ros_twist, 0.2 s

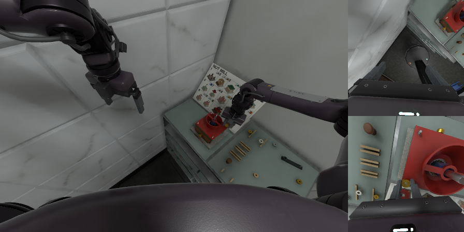R 487 -338 120, 0 0 -100, 59 81 0, 23. L 394 148 440, 0 0 -100, -34 -94 0, 110. Base. Camera 129 -4 744, 57 -2 -82, -4 -100 0

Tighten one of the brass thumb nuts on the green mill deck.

right_twist: {linear: {x: -0.001, y: -0.002, z: 0.000}, angular: {x: 0.00, y: 0.00, z: -2.21}}
right_gripper: {position: 0.000}
left_twist: {linear: {x: 0.000, y: 0.000, z: 0.000}, angular: {x: 0.00, y: 0.00, z: 0.00}}
left_gripper: {position: 0.110}
cmd_vel: {linear: {x: 0.000, y: 0.000}, angular: {z: 0.00}}
